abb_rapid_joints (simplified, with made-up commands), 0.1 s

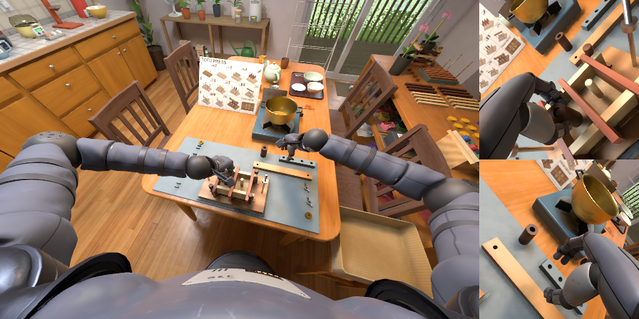R joints 60 44 -78 100 38 -60 55, 582 -165 145, 0 0 -100, 99 17 0, 48, tips 15 15 124, 24 78 125, 6 78 125, -10 41 66, -22 40 59. L joints 74 43 -108 119 26 -55 75, 460 90 118, 1 0 -100, -90 43 -1, 23, tips 16 -27 124, 24 -65 125, 6 -66 125, -10 -43 56, -22 -42 51. Torso joints 748. Base. Camera 123 6 701, 59 5 -81, 8 -100 0
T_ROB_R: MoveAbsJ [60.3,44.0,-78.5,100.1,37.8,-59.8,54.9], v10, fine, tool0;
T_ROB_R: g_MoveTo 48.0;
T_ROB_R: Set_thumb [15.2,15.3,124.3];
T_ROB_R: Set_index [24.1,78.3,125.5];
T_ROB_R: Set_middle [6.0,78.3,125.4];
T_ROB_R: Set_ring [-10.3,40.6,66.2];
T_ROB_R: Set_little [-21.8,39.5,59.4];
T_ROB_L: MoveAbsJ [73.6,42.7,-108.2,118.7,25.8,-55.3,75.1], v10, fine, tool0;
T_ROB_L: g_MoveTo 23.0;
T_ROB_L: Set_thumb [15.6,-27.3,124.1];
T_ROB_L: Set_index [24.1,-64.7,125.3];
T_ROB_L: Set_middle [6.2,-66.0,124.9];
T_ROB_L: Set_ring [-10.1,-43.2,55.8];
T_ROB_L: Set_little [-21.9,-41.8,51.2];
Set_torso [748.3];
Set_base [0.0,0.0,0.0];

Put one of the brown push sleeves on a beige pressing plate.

T_ROB_R: MoveAbsJ [61.4,41.8,-78.4,97.7,39.2,-59.4,52.7], v100, fine, tool0;
T_ROB_R: g_MoveTo 47.8;
T_ROB_R: Set_thumb [15.3,15.4,124.3];
T_ROB_R: Set_index [24.2,78.1,124.7];
T_ROB_R: Set_middle [6.0,77.9,125.4];
T_ROB_R: Set_little [-21.8,39.7,58.9];
T_ROB_L: MoveAbsJ [73.7,42.7,-108.1,118.7,26.0,-55.3,75.0], v10, fine, tool0;
T_ROB_L: g_MoveTo 8.5;
T_ROB_L: Set_thumb [15.6,-31.3,123.1];
T_ROB_L: Set_index [24.1,-62.7,124.3];
T_ROB_L: Set_middle [6.2,-64.0,123.9];
T_ROB_L: Set_ring [-10.2,-43.5,55.6];
T_ROB_L: Set_little [-21.5,-41.8,51.1];
